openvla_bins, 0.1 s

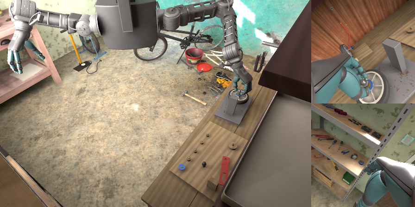R -533 -171 897, 18 75 63, -49 62 -61, 96, tips 15 -12 123, 21 106 124, 4 106 125, -13 107 122. L 463 -71 1152, 5 71 70, -71 -47 52, 23, tips 15 -28 124, 24 -66 126, 7 -66 125, -10 -40 66. Base. Camera 882, -6 -71 -70

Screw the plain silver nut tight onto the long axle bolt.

128 128 128 128 128 128 255 128 128 128 128 128 128 128 128 128 128 128 128 128 128 128 125 97 98 62 128 128 128 128 128 128 128 128 128 128 128 128 128 128 128
